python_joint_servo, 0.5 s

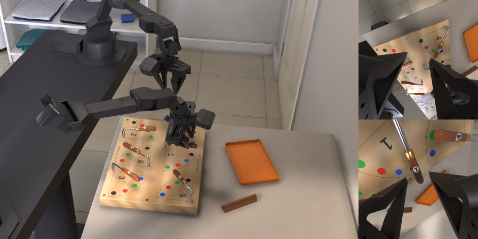R joints 41 49 47 1 62 51, 542 -45 59, 28 26 -92, 13 94 30, 40. L joints 45 36 51 0 87 -71, 446 83 144, 7 -7 -99, 90 -43 10, 40. Camera 742 -1190 1034, -16 78 -61, 97 22 3
right.servo_j([0.720, 0.861, 0.815, 0.009, 1.076, 0.892])
right.gripper.move(0.040)
left.servo_j([0.786, 0.634, 0.894, 0.002, 1.510, -1.238])
left.gripper.move(0.040)

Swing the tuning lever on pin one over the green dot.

right.servo_j([0.720, 0.909, 0.794, 0.008, 1.023, 0.854])
left.servo_j([0.786, 0.592, 0.931, 0.000, 1.552, -1.250])
